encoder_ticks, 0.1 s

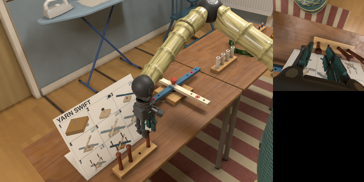R joints 116 21 68 109 -71 -71 101, 639 74 138, 1 0 -100, 35 94 0, 41. Torso joints 492. Base. Camera 238 751 959, 42 -67 -61, -88 -48 -9
3362,2281,2820,3287,1241,1236,3201,41,492,0,0,2048

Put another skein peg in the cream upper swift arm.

3354,2280,2814,3289,1230,1245,3206,40,492,0,0,2048
